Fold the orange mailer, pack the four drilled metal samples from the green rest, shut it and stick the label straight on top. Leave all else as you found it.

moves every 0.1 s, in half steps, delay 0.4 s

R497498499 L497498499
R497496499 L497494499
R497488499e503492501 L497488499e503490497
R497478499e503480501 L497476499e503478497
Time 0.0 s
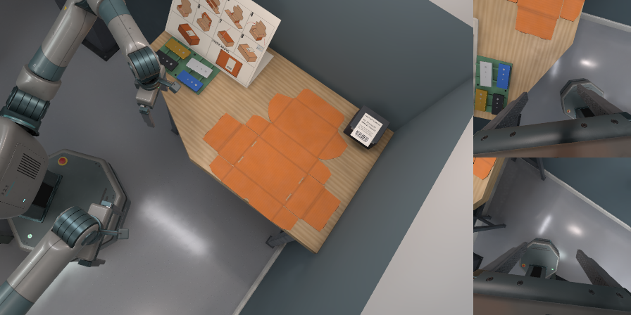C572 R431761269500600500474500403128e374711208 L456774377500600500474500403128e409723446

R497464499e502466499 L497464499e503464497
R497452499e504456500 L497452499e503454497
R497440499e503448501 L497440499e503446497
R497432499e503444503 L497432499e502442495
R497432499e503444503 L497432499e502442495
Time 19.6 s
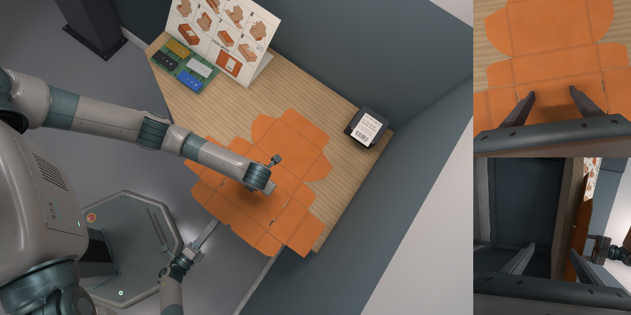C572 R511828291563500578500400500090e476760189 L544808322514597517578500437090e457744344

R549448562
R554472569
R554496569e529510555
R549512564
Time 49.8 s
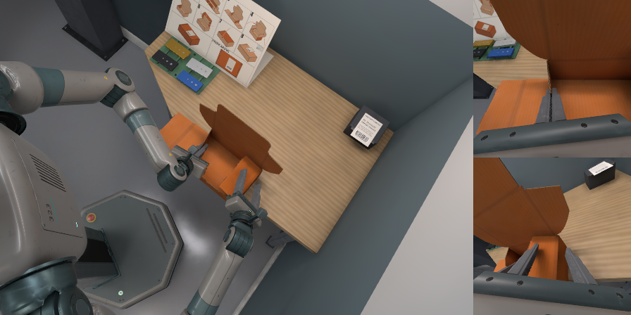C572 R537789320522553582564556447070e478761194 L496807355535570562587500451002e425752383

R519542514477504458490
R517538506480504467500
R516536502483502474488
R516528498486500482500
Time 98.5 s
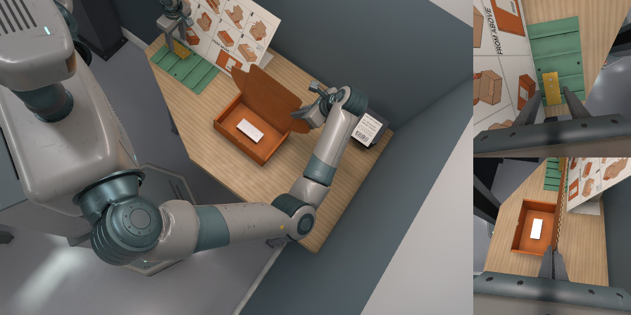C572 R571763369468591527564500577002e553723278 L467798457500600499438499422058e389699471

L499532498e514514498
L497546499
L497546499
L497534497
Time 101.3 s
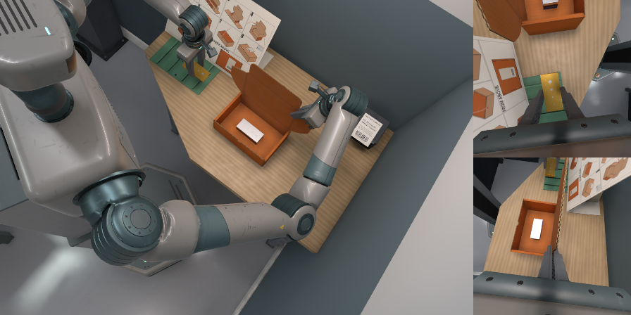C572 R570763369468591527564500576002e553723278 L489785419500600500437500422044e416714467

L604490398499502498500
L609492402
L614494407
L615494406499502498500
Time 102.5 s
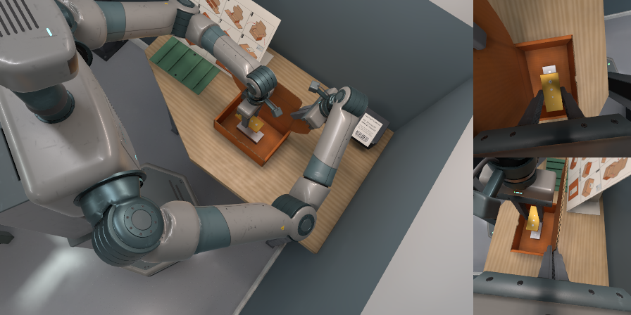C572 R571763369468591527565500576002e553723278 L537785371499600500435499424044e475727431

L496534501
hold
L498504501
hold
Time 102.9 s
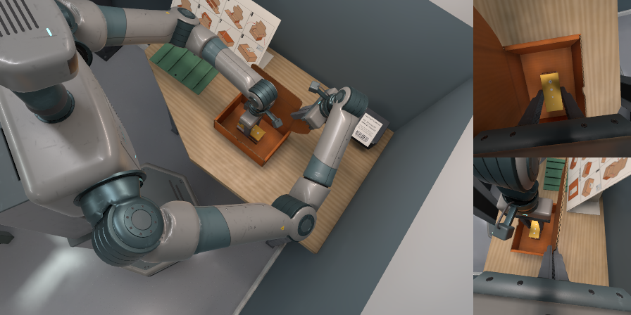C572 R571763369468591527565500576002e553723278 L539799369500600500435500424044e475732426

hold
L496500501500500500514
hold
hold
hold
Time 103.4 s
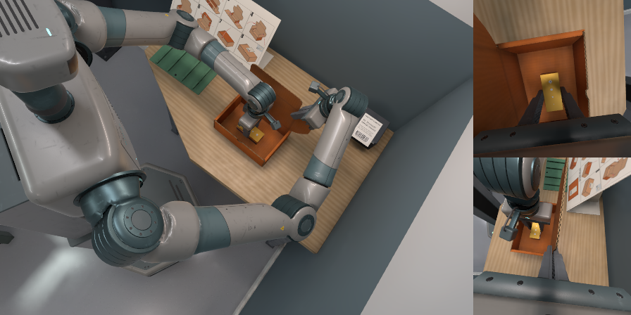C572 R571763369468591527565500576002e553723278 L539802369500600500435500424044e474733425

L497474499
L499432496
L491400504499500496500
L473396517495500493500
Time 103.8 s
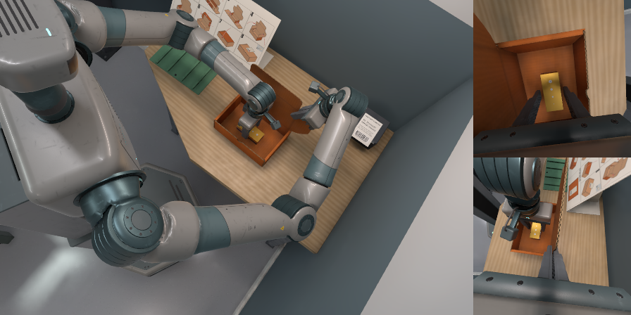C572 R571763369468591527565500576002e553723278 L539802370500600500435500424058e474733425

L448416542491500488500e450474578
L426442562485500484500
L408460578481500480503
L401472585478500478500
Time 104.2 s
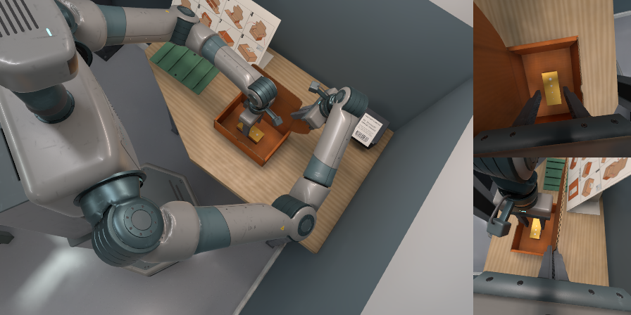C572 R571763369468591527565500576002e553723278 L538790370502600499435501424058e474730429

L397474587478500477500
L397474587480500476500
L403474586480500476503
L415474588479500474500
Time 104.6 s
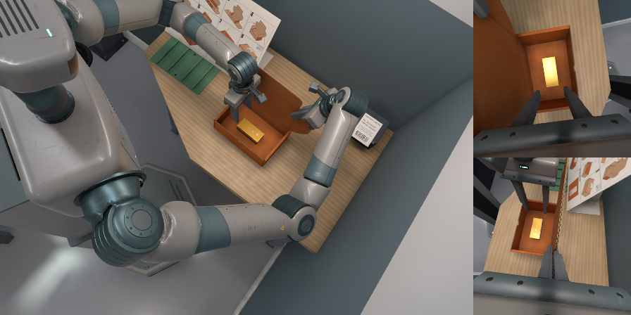C572 R571763369468591527565500576002e553723278 L527782380511599491435501424061e462728441

L439474589476500473500
L472474591475500471500
L513474596475500469500
R499496496501500502500 L549474601472500468500
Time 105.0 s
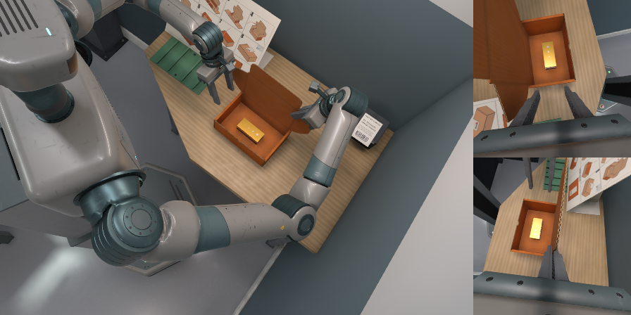C572 R571763369468591527564500576002e553723278 L511778394524595480435500424064e432724459

L574474604471500464500
L588474607471500464500
R497496499 L591476582477498468500
L588482538
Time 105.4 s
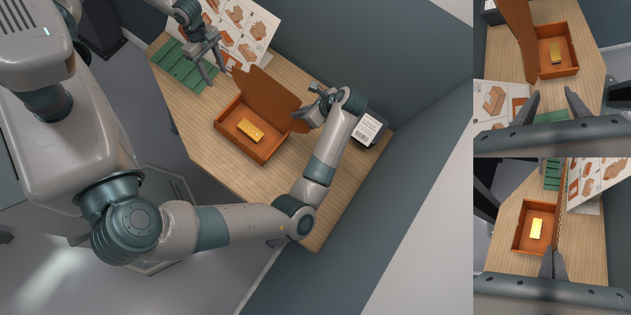C572 R570763369468591527564500576002e553723278 L508775410538586467435500424064e406714467

R497496497 L570490487494498490500
L546494454
L514498434501500497500
L487496425
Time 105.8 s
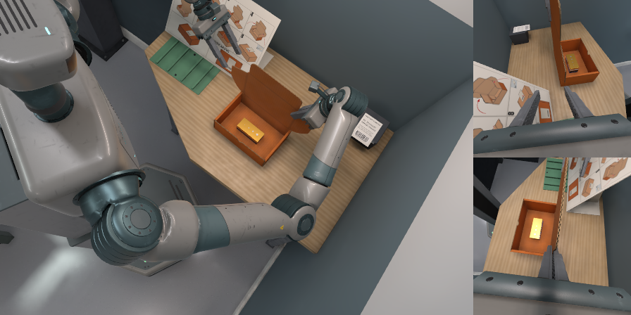C572 R571763369468591527564500576002e553723278 L522771426552572454435499424064e402711469

L478496418502502499500
L487498413500504500500
L507498409
L531498412e557532481
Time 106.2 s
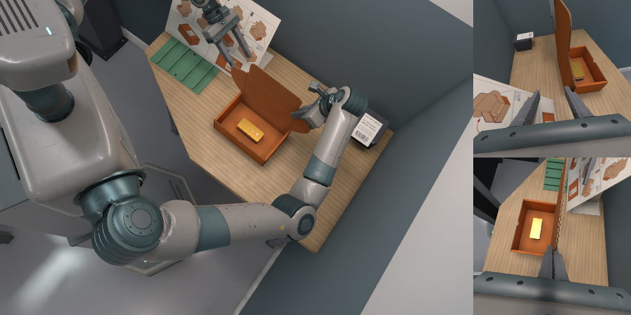C572 R571763369468591527564500577002e553723278 L528771418555569453435500424063e408716466

L551498423500502500500
L567498436
L561498454500502500500
L543496472
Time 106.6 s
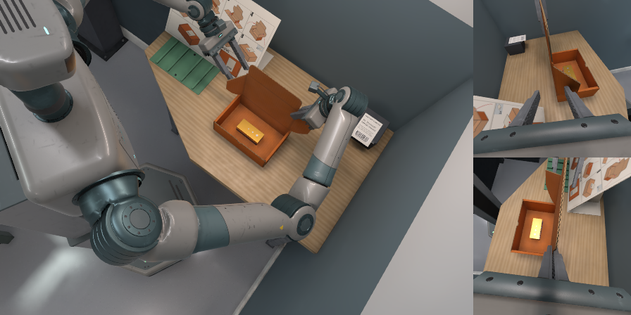C572 R570763369467591527564500577002e553723278 L527771407554570452433500425064e409718465

hold
hold
hold
L499498498499500498460
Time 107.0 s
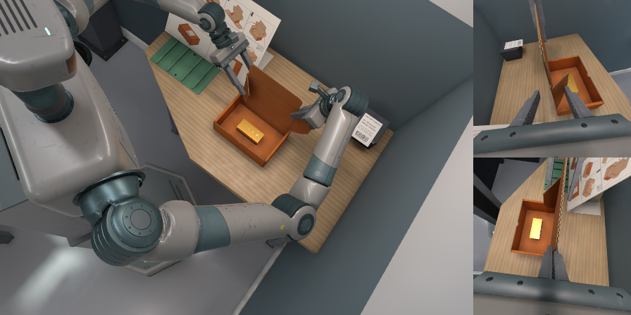C572 R571763369467591526564501577002e553722278 L537771397553570452432500426064e422723461

L499498498499500498460
L499498498500500500460
L497498499500500500476
hold
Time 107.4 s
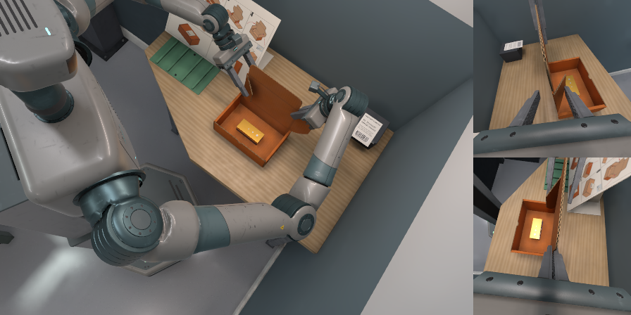C572 R571763369467591527564501577002e553723278 L538770396553570451432500427043e423724461

hold
hold
hold
R499496496500500500540
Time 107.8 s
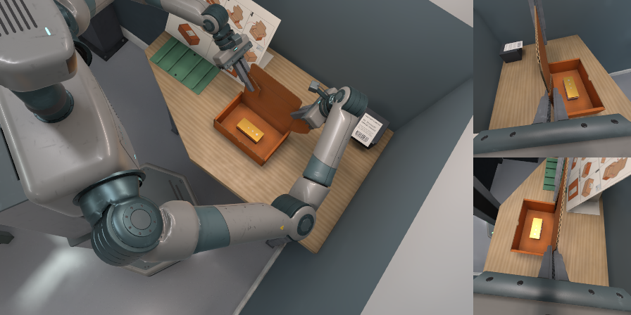C572 R571763369468591527565500576002e553723278 L538771396553569451432500427007e423724461

R499496496500500500540
R499496496500500500540
R497498499500500500540
R497498499500500500540
R497498499500500500522
hold
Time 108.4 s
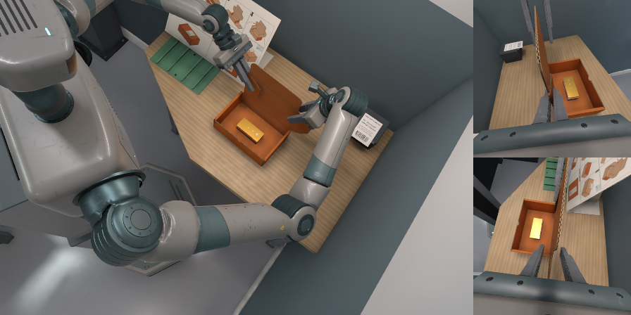C572 R571763369468591527565500576042e553723278 L538771396553569451432500427007e423724461

hold
R503502481
R514508454
R524514426
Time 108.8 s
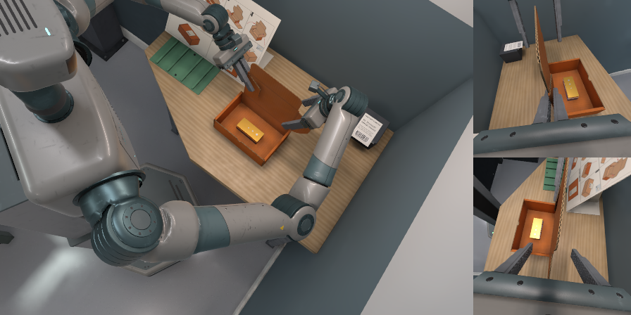C572 R570763369468591527565500576100e553723278 L538771396553569451432500427007e423724461

R530516408503500501500
R519514408
R500508418
R476506430502500499500 L497498497504500499500
R458506437506500493500 L493498494507500495500
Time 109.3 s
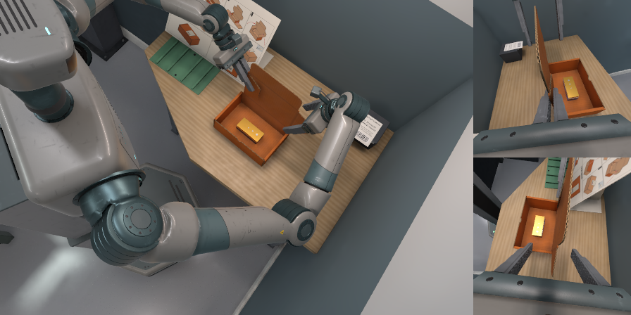C572 R573764362468591527565500576100e554724270 L538771396553569451432500427007e423724461

R441510444512500491500 L490500491512500491500
R431516452514500488500 L489500489514498488500
R426524465518498486500 L489502489519498484500
R424532483521498483500 L488502487522496480500
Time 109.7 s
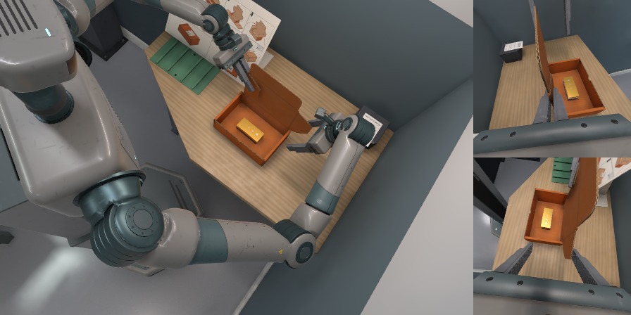C572 R574766350468590528565499576100e553726260 L538771396553569451432500427007e423724461

R429540494526498479500 L487506484528496478500
R434546503531498475500 L484508483533496474500
R447552502536498472500 L483510479536496471500
R461552500539498469500 L482514477540496467500
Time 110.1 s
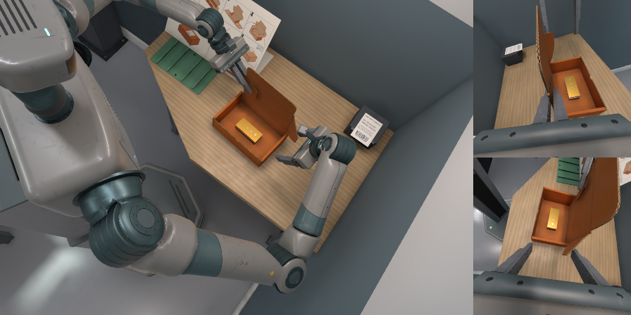C572 R563769342476590537565487575101e544734242 L536771394558569457432513428007e420726460

R479554496543500468500 L481518475542498464500
R487556494544500465500 L483520473543498463500
R494558496544500465500e393536422 L483522473542498464500
R497558497543498463500e396532434 L483526474542498464500
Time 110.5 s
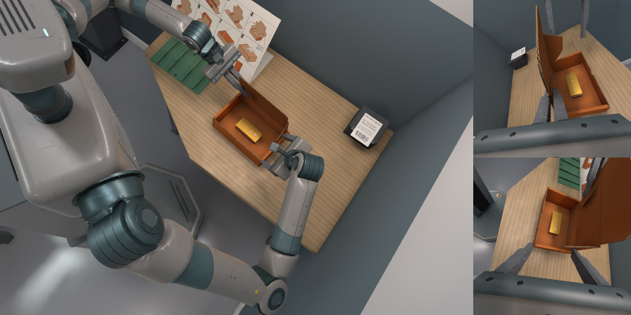C572 R554775342487586549562468572100e535740232 L533772391567567467435531431007e416730457

R499548498536500471500 L487522477534500471500
R499530498524500480500
hold
hold
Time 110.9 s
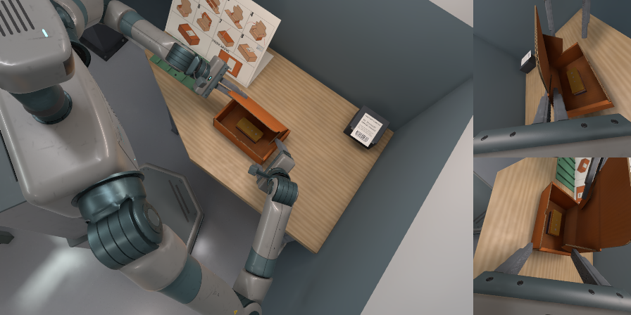C572 R551785341502573568553441561100e518746217 L530775387580557483445560441007e407741448

hold
hold
hold
R516474470498500501500
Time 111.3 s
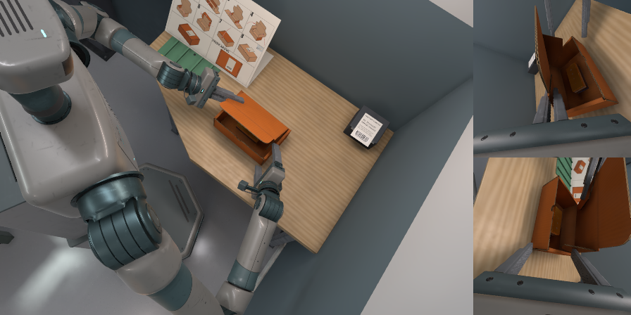C572 R551791341511560579544426551100e507749211 L528777385587549491454574451007e401748440

R533448448493502503500
R540416456481508506500
R536396483468512511471
R527384515457518515500e606482593
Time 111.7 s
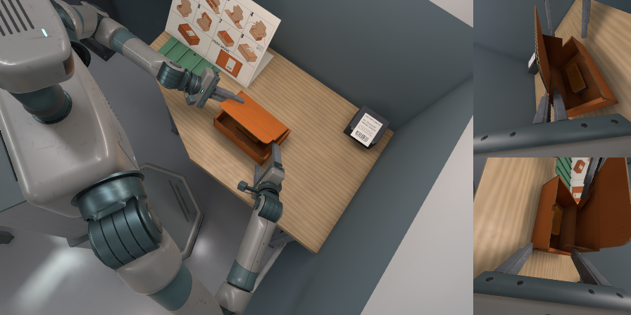C572 R552791341511560579544426550100e507749211 L528777385587549491454574451007e401748440

R525378531450520516460e627482634
R513382542450522514472
R495394547452520509464
R462418556457516505500
